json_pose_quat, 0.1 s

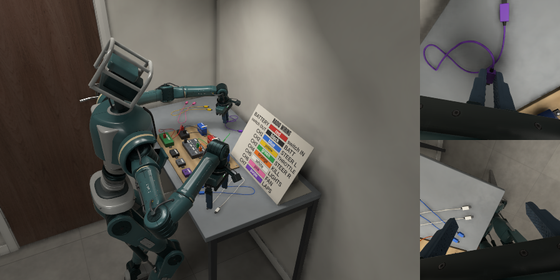R 259 -417 205, -1 1 -100, -81 -58 0, 110. L 652 256 54, 17 6 -98, -82 -54 -17, 13. Base. Camera -169 -1259 1109, 35 74 -57, 90 -43 -1
{"right": {"position": [0.259, -0.417, 0.205], "rotation": [0.001, -0.890, 0.456, 0.004], "gripper": 0.110}, "left": {"position": [0.652, 0.256, 0.054], "rotation": [0.066, -0.876, 0.473, -0.060], "gripper": 0.013}, "base": [0.000, 0.000, 0.000]}

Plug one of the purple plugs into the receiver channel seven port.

{"right": {"position": [0.260, -0.417, 0.205]}, "left": {"position": [0.652, 0.257, 0.053], "rotation": [0.070, -0.861, 0.501, -0.056], "gripper": 0.000}}
